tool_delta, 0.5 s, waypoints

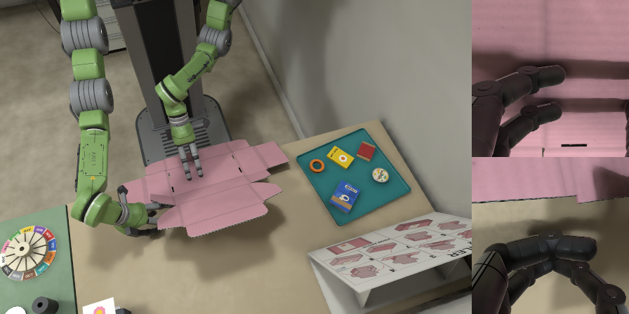R -230 1025 340, 39 91 14, 86 -41 30, 59, tips 18 22 111, 18 97 134, -18 7 144, -18 -4 144. L -140 1049 555, 16 87 -47, 27 -50 -82, 59, tips 18 78 145, 18 4 138, -18 3 138, -18 80 145. Base. Camera 1826, 1 88 48, 100 -1 0

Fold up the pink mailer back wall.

R491500499513506475508t500500503i500509492m500489495r500513493 L500496503541500501483t499491504i500500500m500499500r500497501 B500500500
